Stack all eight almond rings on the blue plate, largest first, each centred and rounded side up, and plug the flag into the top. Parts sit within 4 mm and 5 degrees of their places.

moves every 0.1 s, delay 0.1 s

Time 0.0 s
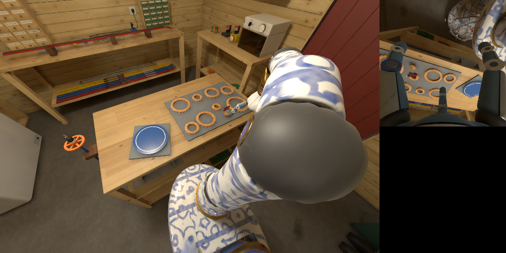C553 R564605335500600500406500467142t500418647i571541647m429541647e525531265 E481553

hold
B500497501
B502490504
B504480507
B505470511
B506461514
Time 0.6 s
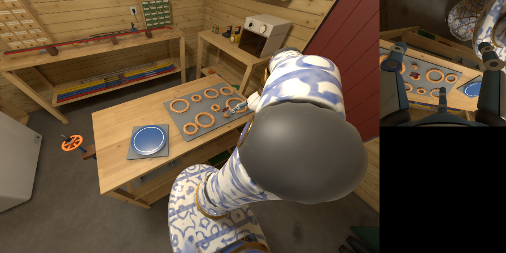C553 R564605335500600500406500467142t500418647i571541647m429541647e524531264 E481553

B508454516
B510449518
B511445520
B511442521
B511442521
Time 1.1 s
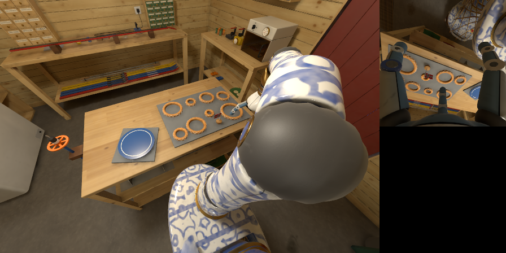C553 R564605335500600500406500467142t500418647i571541647m429541647e522531264 E481553

B510443521
B510446520
B509451518
B508458515
B506467512
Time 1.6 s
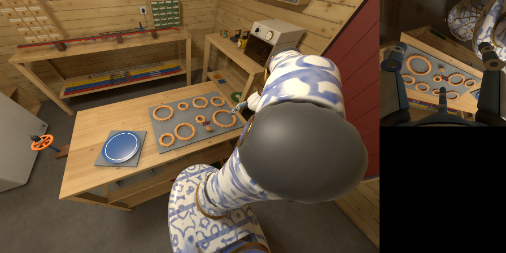C553 R564605335500600500406500467142t500418647i571541647m429541647e523531264 E481553

B504476509
B502485505
hold
hold
hold
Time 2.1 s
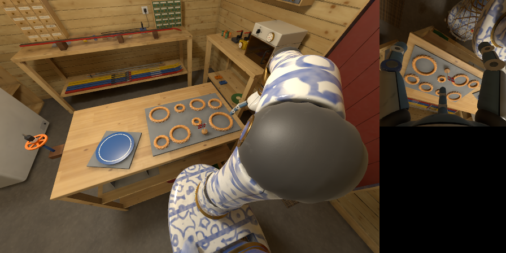C553 R564605335500600500406500467142t500418647i571541647m429541647e525531265 E481553

hold
hold
hold
hold
E512500
E538500
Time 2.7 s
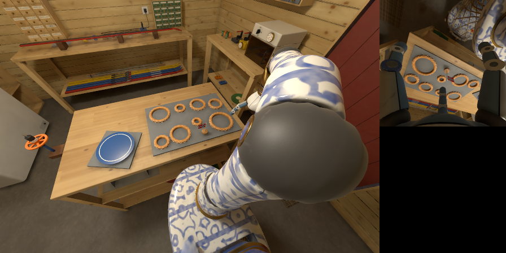C553 R565605335500600500405500468142t500418647i571541647m429541647e526531265 E481553

E568500
E587499
E585499
E561500
hold
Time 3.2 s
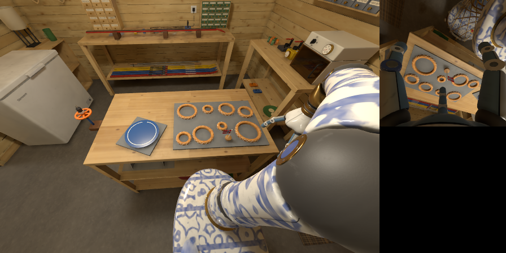C553 R596605306500600500400500502142t500418647i571541647m429541647e536531254 E501553

hold
hold
hold
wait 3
Rt500497498i503502498m497502498
Rt500488493i511506494m489506494
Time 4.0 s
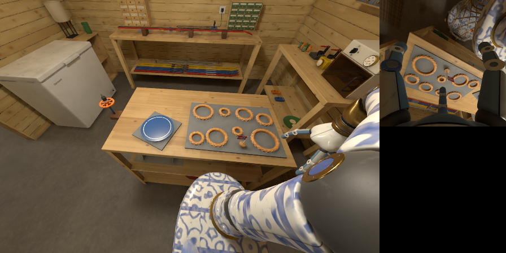C553 R602605299500600500401500510142t500418647i571541647m429541647e537531251 E506553

Rt500479486i519511487m481511487
Rt500478483i521512484m479512484
Rt500484487i515509487m485509487
hold
hold
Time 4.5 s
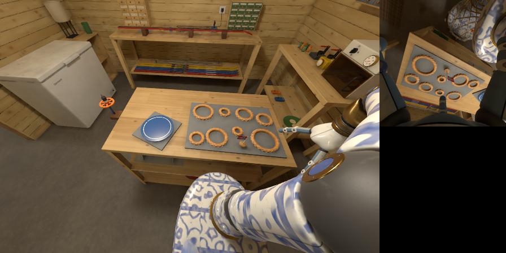C553 R602605299500600500401500510142t500391628i594554630m406554630e537531251 E506553

hold
hold
R501501503
R506506511
R512514523499500499500
R517524536498500498500
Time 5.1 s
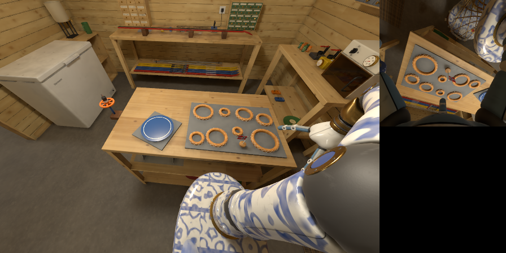C553 R604608303500600499401500510142t500391627i595555629m406555629e541530255 E506553

R520534547498500498500
R519543554
R515552558
R510557557502500499500e537518547
R505557553503500500500e534521542
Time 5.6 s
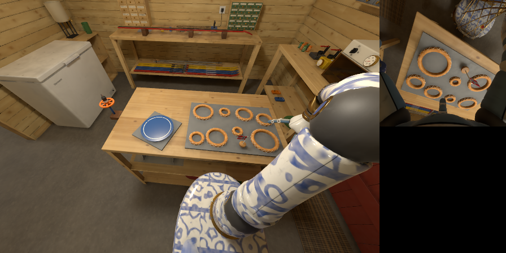C553 R613631331502600497401502510142t500391627i595555629m406555629e560536280 E506553

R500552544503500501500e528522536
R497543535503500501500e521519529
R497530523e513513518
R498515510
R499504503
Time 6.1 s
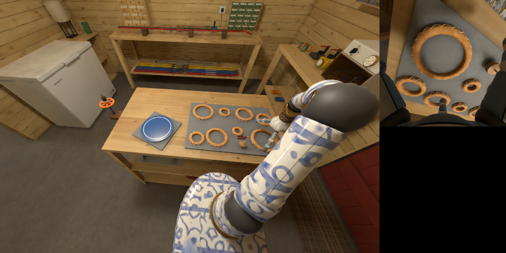C553 R612651347500600499401500510142t500391627i595555629m406555629e570545294 E506553

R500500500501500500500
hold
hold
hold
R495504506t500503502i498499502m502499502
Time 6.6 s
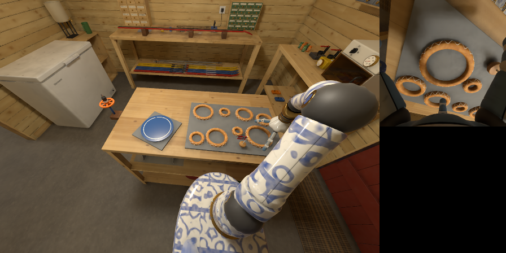C553 R612651348500600500401500510142t500391627i595555629m406555629e570545294 E506553

R490510512t500508506i492495505m508495505
R488517514t500512510i489493509m511493509
R490521512t500512510i489494508m511494508
R494519507t500501501i498499501m502499501
R498514502t500506503i492496504m508496504
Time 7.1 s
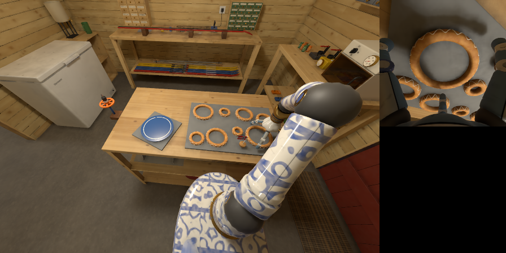C553 R608660353500600500401500510142t500403637i583548638m417548638e571548300 E506553

R499508500t500504503i497498502m503498502
Rt500503502i496497503m504497503
R500500500t500502501i495497503m505497503
Rt500504502i493496504m508496504
Ri493496504m507496504
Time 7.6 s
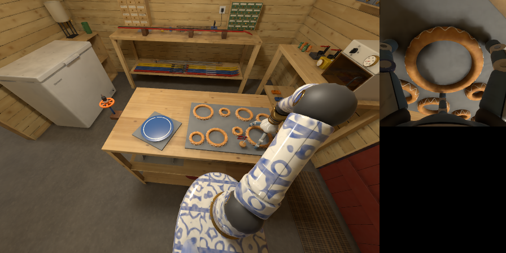C553 R608662353500600500401500510142t500409640i575543642m423545641e572549300 E506553

Rt500503502m506496504
Rt500506503i494497503m509495505
Rt500497499i507504496m496502498
Ri509506495m495504497
Rt500501502i499500501m496503498
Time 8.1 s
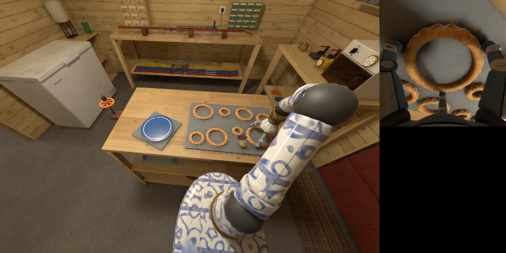C553 R608662353500600500401500510142t500409641i579545641m421545641e572549300 E506553

Rt500510505i502501499m499501499
Rt500511505i500500501m501499501
Rt500504501i496498502m507496504
Rt500504501i491495504m510494505
Rt500503501i491495504
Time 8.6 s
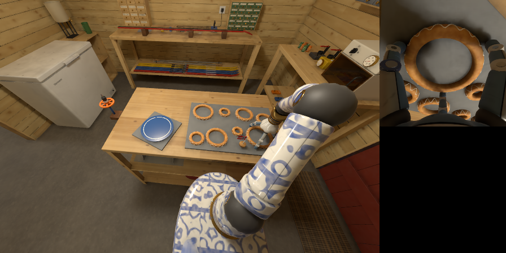C553 R608662353500600500401500510142t500417645i574543644m424544643e572549300 E506553

Rm507496503
Rm506497503
hold
Rm505497503
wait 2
R500492500
R500482500
R500468500
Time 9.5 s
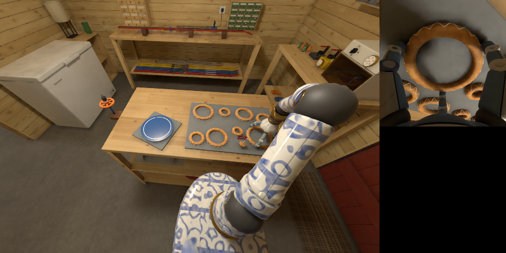C553 R607658353500600500401500510142t500417645i574542644m425543644e571548299 E506553

R500456500
R498448501
R493446502
R479453503
R464463504
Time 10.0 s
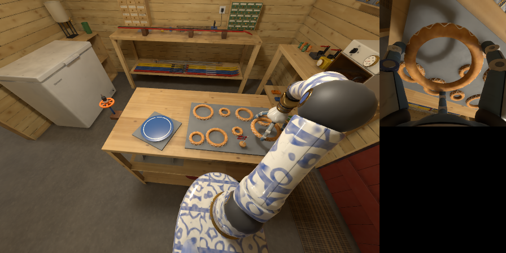C553 R603633354500600500401500510142t500417645i574542644m425543644e563540290 E506553

R452479505
R446494505
R443502506m504498502
R443504506
R443504506
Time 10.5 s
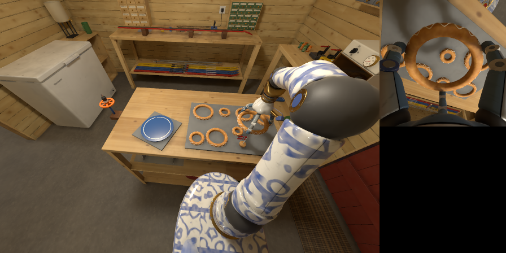C553 R578628356501600500401501510142t500417645i574542644m425543644e552536285 E506553

R443505506
R443505506
R443505506
R443504506
R443504506t500503502
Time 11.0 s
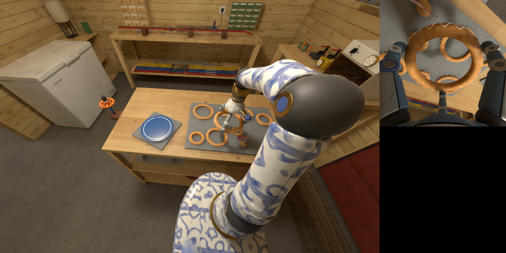C553 R548631360501600500401501510142t500418645i574542644m425543644e545535286 E506553

R443504506
R443505506t500503501
R444505506m504497502
R443504506
R443505506
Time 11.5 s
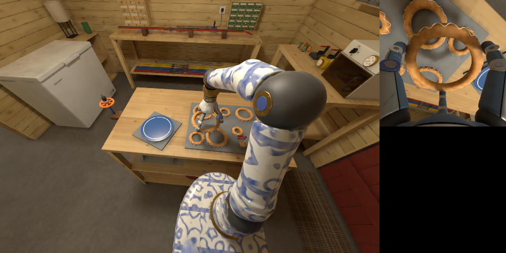C553 R514634363501600500401501510142t500418646i574542644m424543644e538538293 E506553

R443505506
R443505506
R443505506
R444504505m505498502
R444504505
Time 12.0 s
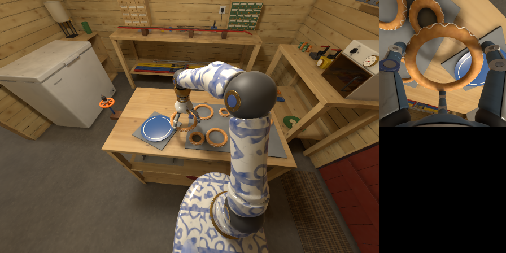C553 R484637367501600500401501510142t500418646i574542644m424543644e526546304 E506553

R444505506
R444507506
R446513506
R451518505
R465522504
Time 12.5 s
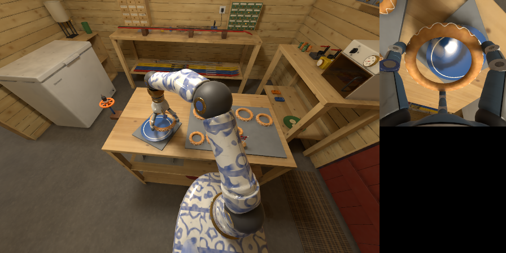C553 R457641369501600500401501510142t500418646i574542644m425543644e509560313 E506553

R480521502
R492513501500500501500
hold
Ri496498502m504498502
R501499500
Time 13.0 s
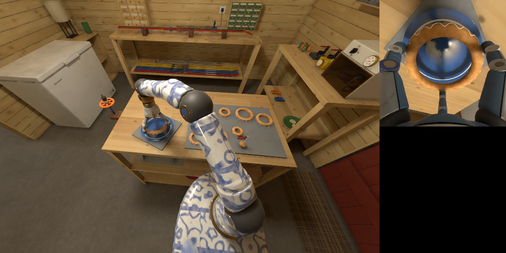C553 R449648370501600500401501510142t500418646i574542644m425543644e505565315 E506553

R501501500
R501507501
R501513501
R501517501
R501518501501500500500
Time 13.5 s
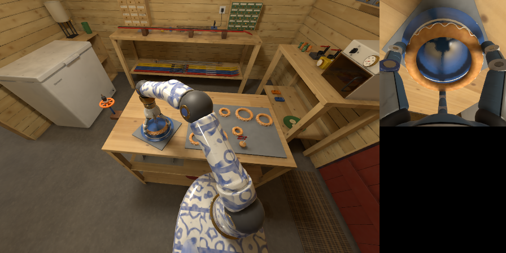C553 R449654370500600500401500510142t500418646i574542644m425543644e504566317 E506553

R501515501
R501511500
Rt499503501
Rt499503501
R500501500t499503501
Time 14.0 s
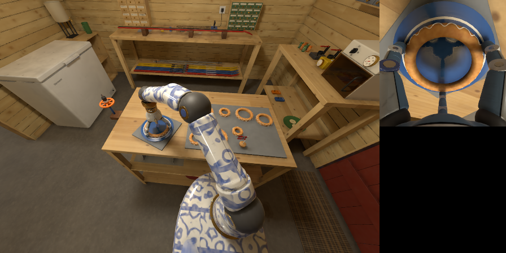C553 R449658371501600501401500510142t500418646i574542644m424543643e504568317 E506553

Rt499503501
Rt499502501i497498501m503498501
Rt500501500i499499500m501499500
R500502500t500499500i501500500m499500500
Rt500499500i501501499m499501499
Rt500498500i502501499m498501499
Rt500498499i502501498m498501498
R501499501t500493495i505503496m495503496
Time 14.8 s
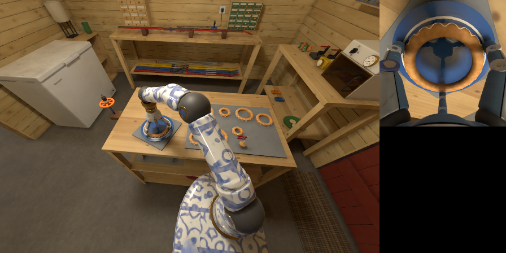C553 R449659371501600501401501510142t500416645i576543643m422544642e503568317 E506553

R502493501t500489493i505503496m496503497
R505486502t500491495i504502498m498502499
R516480507t500497499i501501500m501500501
R529480514t500501501i499500501
R541484520i499500501
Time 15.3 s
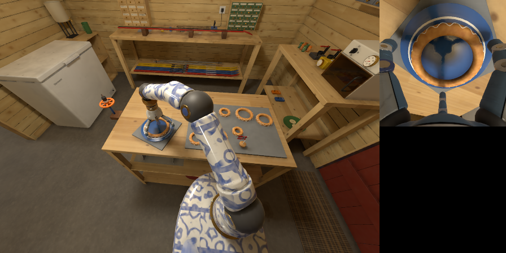C553 R456651374500600501401500510142t500406640i581546640m420546640e508564317 E506553

R547490522
R549495523
R549496524
R549496523
R550496523
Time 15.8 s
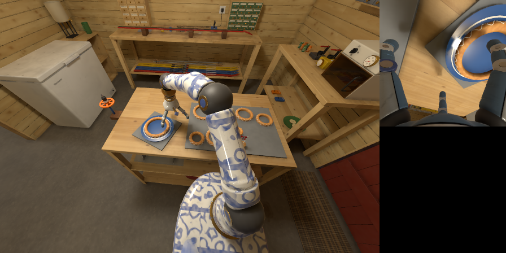C553 R479648385500600500401500510142t500407640i580546640m420546640e522561320 E506553

R551497524
R550497524
R550497524
R549498523
R549501523
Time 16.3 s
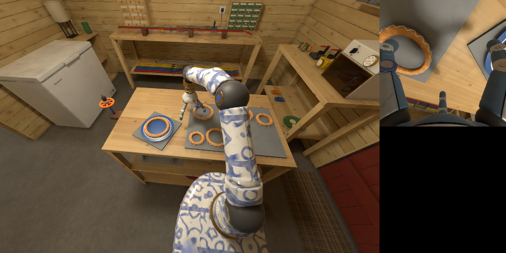C553 R506647398500600500401500510142t500407640i580546640m420546640e534564324 E506553

R546505522
R534511516
R521515510
R510511504
R503504501500500500500
